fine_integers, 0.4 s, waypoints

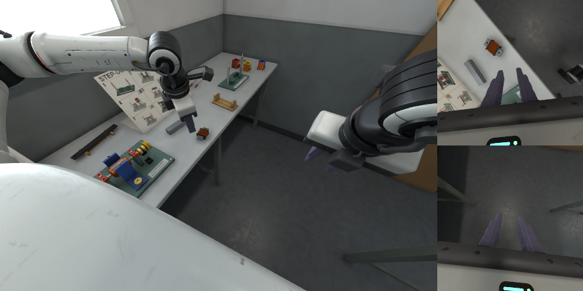R 431 -111 241, 41 -8 -91, -18 -98 1, 38. L 455 294 189, 24 10 -97, -62 -75 -23, 30. Base. Head 25 50. Camera 140 33 545, 58 27 -77, 42 -91 0
43066,-11073,24141,30086,-2724,6670,3782,45501,29437,18864,-27720,10135,-2913,2995,0,0,0,4360,8718

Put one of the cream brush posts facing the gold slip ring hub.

43052,-10172,24331,30160,-2697,6673,3782,47095,19808,19172,-27754,15747,-6011,2995,-3,-4,1,4353,8718
